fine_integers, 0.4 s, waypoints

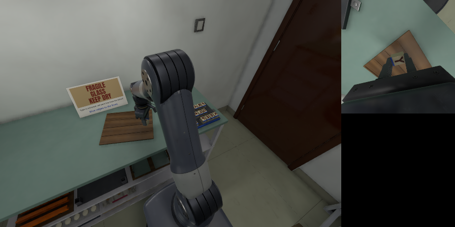R 515 24 938, 1 0 -100, -78 63 -1, 34. Base. Head -26 47. Camera 13 118 1522, 61 -31 -73, -45 -90 0
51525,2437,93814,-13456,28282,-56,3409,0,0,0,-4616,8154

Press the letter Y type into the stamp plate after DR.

49111,-2550,94194,-4255,31042,-82,2409,7,8,5,-4586,8153
